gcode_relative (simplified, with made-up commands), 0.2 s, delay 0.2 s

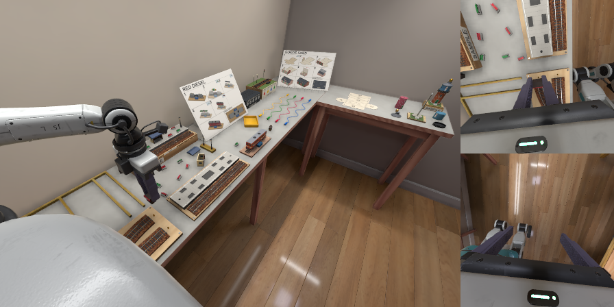R 345 -274 377, 0 0 -100, 0 -100 0, 128. L 285 461 104, 0 0 -100, 0 -100 0, 25. Base. Head 37 39. Camera 138 52 553, 62 47 -63, 60 -80 0

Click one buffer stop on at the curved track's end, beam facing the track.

T2 G91 G1 X-4.2 Y-0.9 Z-13.1 A0.0 B0.0 C0.0 S0.0
M100 (base) -0.4 0.0 0.0
